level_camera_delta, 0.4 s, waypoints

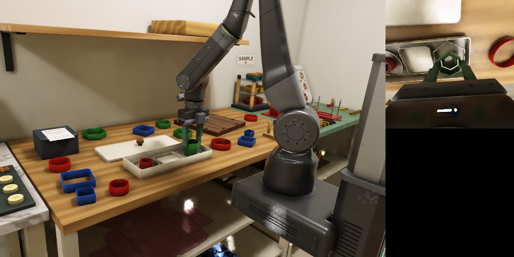R 19 352 966, 0 100 0, 75 0 66, 53. Base. Camera 1270, 2 30 95, 100 -6 0

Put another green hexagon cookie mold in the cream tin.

R500526501500500500496 B500500500
